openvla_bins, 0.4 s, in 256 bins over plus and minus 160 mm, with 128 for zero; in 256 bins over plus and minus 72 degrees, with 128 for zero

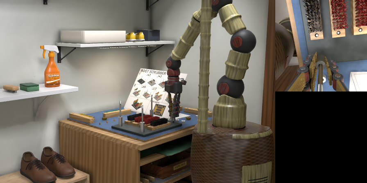R 196 120 2044, 1 99 16, -67 -11 74, 20. Base. Camera 541, 1 -99 -17

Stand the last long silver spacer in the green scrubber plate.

128 138 129 128 128 128 22 128 128 128
